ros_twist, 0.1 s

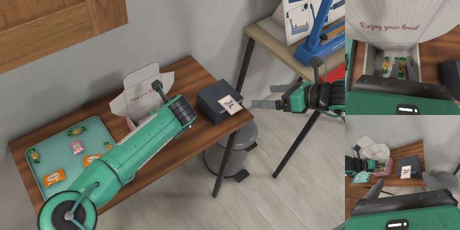R 508 -281 980, 78 34 -53, 22 -93 -28, 110. L 693 -32 864, 58 -10 -81, -18 -98 -1, 18. Base. Camera 206 261 1651, 48 -33 -81, -56 -83 0

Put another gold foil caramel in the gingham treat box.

right_twist: {linear: {x: 0.002, y: 0.003, z: 0.000}, angular: {x: 0.00, y: 0.00, z: 0.00}}
right_gripper: {position: 0.110}
left_twist: {linear: {x: 0.032, y: -0.002, z: -0.108}, angular: {x: 0.00, y: 0.03, z: 0.09}}
left_gripper: {position: 0.034}
cmd_vel: {linear: {x: 0.000, y: 0.000}, angular: {z: 0.00}}
